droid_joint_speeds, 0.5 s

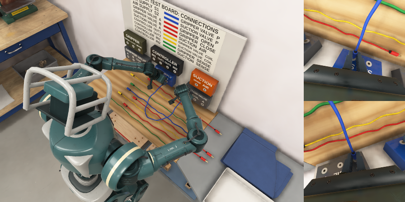R joints 81 26 -89 76 -116 61 -120, 640 -98 79, 48 14 -86, 2 98 17, 13. L joints 87 22 -99 73 71 -55 60, 645 76 79, 49 -17 -86, 3 98 -18, 12. Torso joints 404. Base. Camera -78 -468 1105, 44 40 -81, 66 -75 -1

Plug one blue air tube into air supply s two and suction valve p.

[-0.01, -0.09, 0.02, -0.22, 0.06, -0.04, -0.14, 1.00, -0.03, -0.09, 0.04, -0.23, 0.08, 0.02, -0.17, 1.00, 0.000, -0.001, 0.000, 0.000]
